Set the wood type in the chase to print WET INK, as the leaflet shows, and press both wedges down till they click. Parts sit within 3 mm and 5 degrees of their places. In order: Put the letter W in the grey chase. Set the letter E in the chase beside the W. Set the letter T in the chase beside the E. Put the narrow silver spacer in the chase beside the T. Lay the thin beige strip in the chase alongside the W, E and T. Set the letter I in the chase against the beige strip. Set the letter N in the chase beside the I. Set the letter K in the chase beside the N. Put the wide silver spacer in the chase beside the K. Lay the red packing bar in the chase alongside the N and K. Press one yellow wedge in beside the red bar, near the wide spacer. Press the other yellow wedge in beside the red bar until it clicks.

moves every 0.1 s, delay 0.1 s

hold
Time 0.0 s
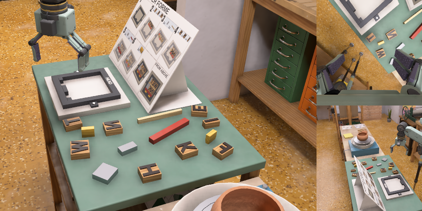C534 R441627479500600501597500475120e362603502

Re503505503
Re508511507
hold
hold
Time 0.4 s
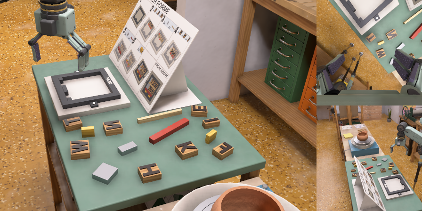C534 R441627479500600501597500475120e364605504

hold
B503502500
B513508500
B527516500
B539522500
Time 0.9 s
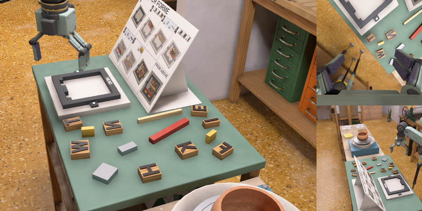C534 R442627480501600501597500475120e365605506

B544525500
B540523500
B529517500
B514509500
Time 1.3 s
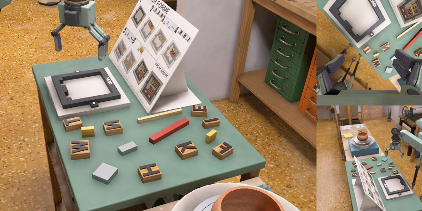C534 R453627497500600501597500475120e376605523

hold
hold
hold
hold
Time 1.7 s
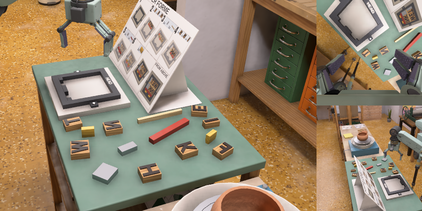C534 R455627501500600501597500475120e378605526

hold
hold
R500503495500509500500e500500500
R500506489500518500460e499497498
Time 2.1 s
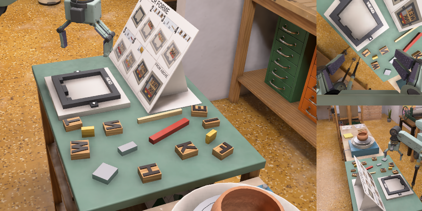C534 R455627501500600501597500475120e378605526

R500508483500527500460e504503502
R499510479500534500460e506504503
R500512477500538500460e507505503
R500512476500540500460e511508504
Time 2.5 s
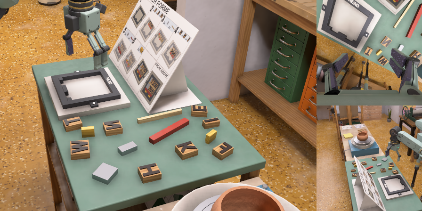C534 R455631493501600501577500436102e379606527

R500511477499539500464e510504502
R500511478499538501500e512506504
R499512477500539500500e511503502
R500512477500538500500e513505502
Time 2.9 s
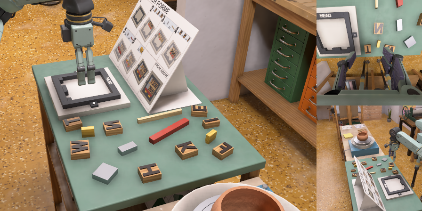C534 R455635484500600500535500406070e384608528

R499512476500539500500e515506502
R500512476499539500500e515504501
R500511477499539501500e519507502
R499511477500539501500e520505501
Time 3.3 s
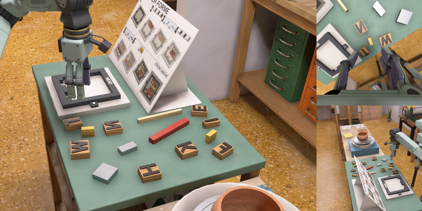C534 R455641473501600500472500404062e389610529

R500512477500539500500e518504500
R500513477500539500500e523508500
R499515476499539500500e521506499
R500519477499538500500e520507499
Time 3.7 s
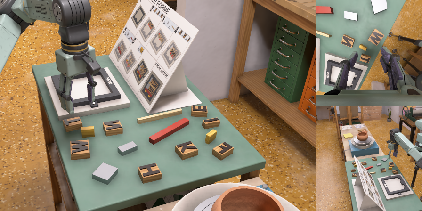C534 R455646464500600501429501430062e399612529

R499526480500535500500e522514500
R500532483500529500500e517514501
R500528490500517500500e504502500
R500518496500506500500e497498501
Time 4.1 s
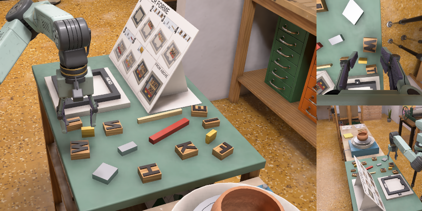C534 R455657455500600500403500474062e407617529

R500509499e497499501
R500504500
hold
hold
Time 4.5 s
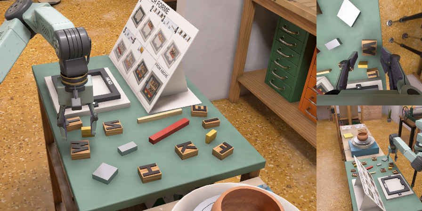C534 R455662454500600500402500479062e407616529

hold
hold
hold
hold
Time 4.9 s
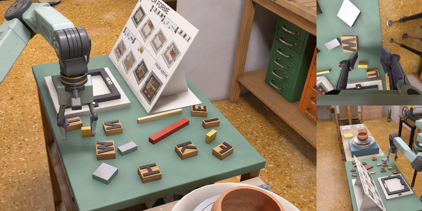C534 R455662454500600500402500479062e407616529

R510503500
R519506499
R520507499
R514505499
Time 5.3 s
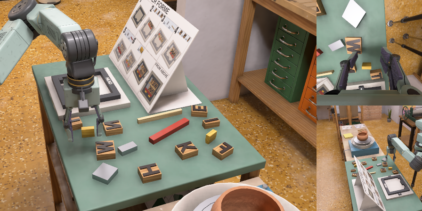C534 R459663454500600500402500479062e409616528

R508503500
hold
R501500500
hold
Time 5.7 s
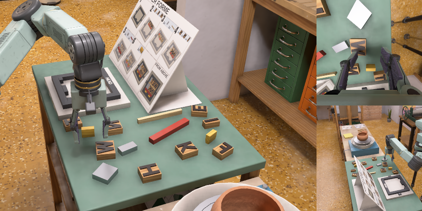C534 R463664454500600500402500479062e412617528

hold
R508503504500501500496
R516507507
R520512509
R519515509
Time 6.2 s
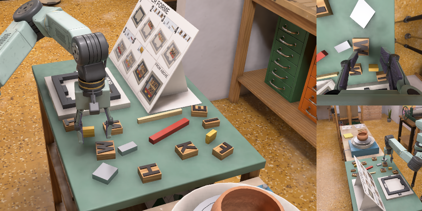C534 R465665455500600500402500480060e413618528

R512516506
R504514502
R500510500500501499500
hold
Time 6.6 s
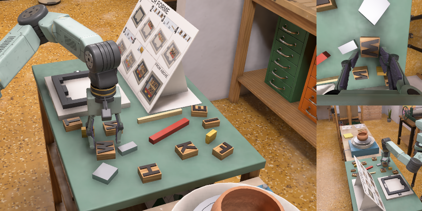C534 R472672459499600500402500480058e415621528

hold
hold
R500500500500500500481
hold
hold
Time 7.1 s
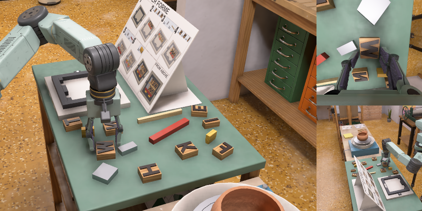C534 R471673458500600500402500481058e415622528

hold
hold
hold
hold
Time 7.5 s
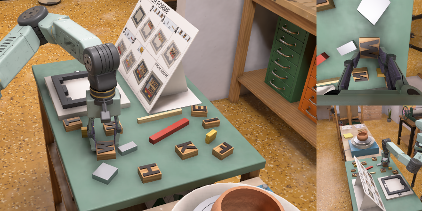C534 R471673458500600500402500481049e415622528

hold
hold
hold
R500496500
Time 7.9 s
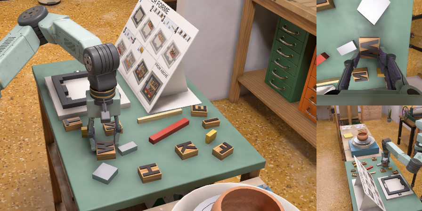C534 R471673458500600500402500481049e415622528

R500491500
R500482500500499500500
R500474502500497500500
R499468510500486500500
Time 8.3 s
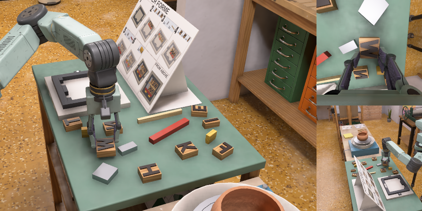C534 R471671458500600500402500481049e415620528

R498469518500473500500
R497478523500464501500
R497490525500460501500
R497497526500459500500
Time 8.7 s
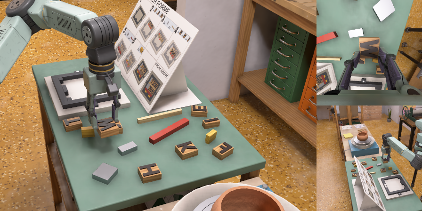C534 R471657465500600500414500449049e407612527

R496499526500459500500
R497500526500459500500e479502504
R497500526500460500500e482504504
R497500526501460500500e480496500
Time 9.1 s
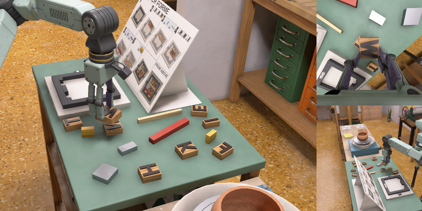C534 R469656476500600500459500409049e396608528

R497500525501459500500e483501502
R497500525500460500500e484504502
R497500526500460500500e481496499
R496500526501459500500e484500500
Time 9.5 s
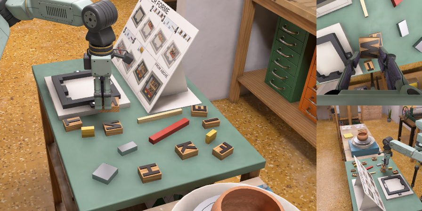C534 R468657485500600500510500401049e388609528

R496500525501459500500e486502501
R497500526500459500500e485497498
R497499527500459500500e487499499
R497499526500459500500e489504501
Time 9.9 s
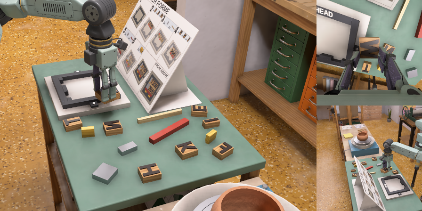C534 R466657498500600500571500429049e382608528

R497500526500460500500e489499499
R497501525501460500500e490497498
R497501525501459500500e492504501
R497503525500460500500e492502500
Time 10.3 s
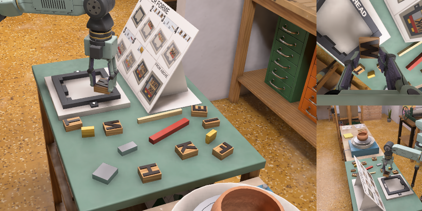C534 R465657508500600500597500474049e377608528

R497505524500464500500e491496497
R498507518501472500500e493496497
R499508510501483500500e497506502
R500506504500492500500e500512505
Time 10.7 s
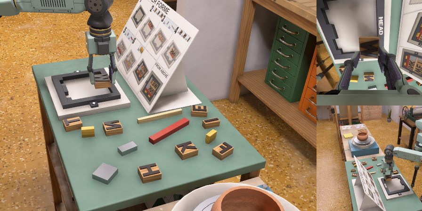C534 R463659518500600500595500533049e374608527

R500503501e501512505
Re501507503
hold
hold
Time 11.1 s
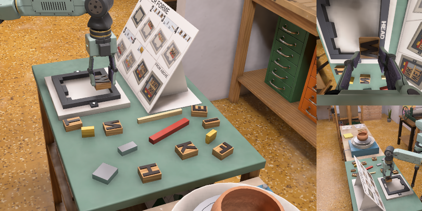C534 R463660520500600500592500539049e374613529

hold
hold
R500504500
R499508500
R499512500
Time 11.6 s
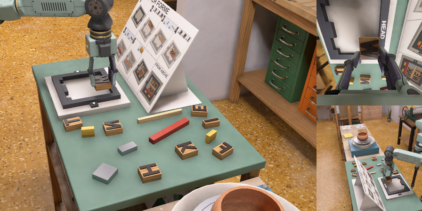C534 R463661520500600500592500539049e374613529

R500513500
R502512499
R504510498
R504506498
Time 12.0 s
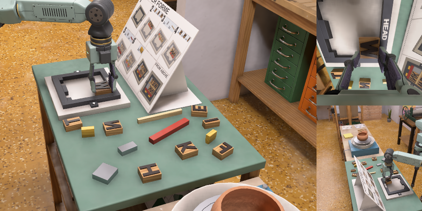C534 R463667519500600500592500539049e374615530

R504503499
R502501500
R500502500
hold
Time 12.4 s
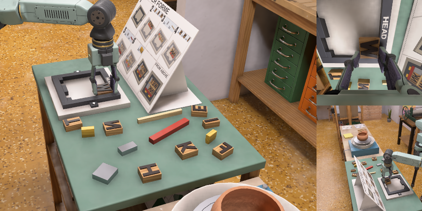C534 R464668519500600500592500539049e375615530

hold
R500500500500500500510
R500499500500500500505
R500495500
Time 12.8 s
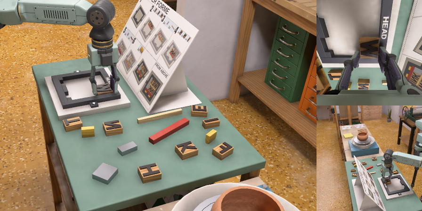C534 R464668519500600500592500539053e375616530

R500490499
R502483496500503500500
R504479491500509500508
R510483478499521500500
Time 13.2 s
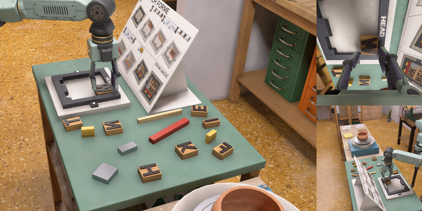C534 R465663518500600500593500536054e375614529

R515491466499532500500
R519497459499539500500e533509505
R518499459499540501500
R518500458499540501500
